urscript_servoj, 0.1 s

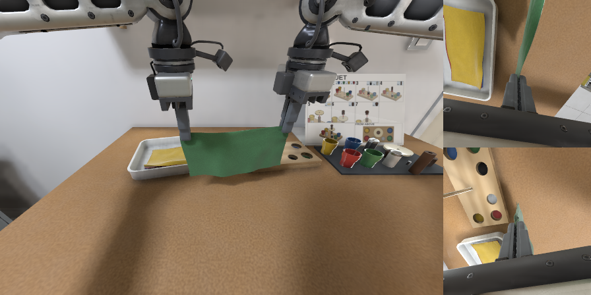R joints 133 43 -107 97 -61 96 -41, 427 -197 188, 9 0 -100, -100 -4 -9, 2. L joints 125 17 -95 87 -61 96 -19, 419 31 187, 8 0 -100, -100 -3 -8, 2. Torso joints 229. Base. Head -7 31. Camera 129 -10 325, 85 -10 -52, -12 -99 0
servoj([2.3287, 0.7491, -1.8719, 1.6960, -1.0726, 1.6797, -0.7076]) # right
rq_move(250) # right
servoj([2.1812, 0.3045, -1.6606, 1.5160, -1.0733, 1.6703, -0.3256]) # left
rq_move(250) # left
set_torso([0.229])
set_base([0.000, 0.000, 0.0000])
set_head([-0.1210, 0.5496])

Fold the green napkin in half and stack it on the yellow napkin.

servoj([2.3293, 0.7519, -1.8717, 1.6981, -1.0735, 1.6790, -0.7079]) # right
rq_move(246) # right
servoj([2.1817, 0.3025, -1.6608, 1.5153, -1.0733, 1.6712, -0.3247]) # left
rq_move(247) # left
set_base([0.000, 0.000, 0.0681])
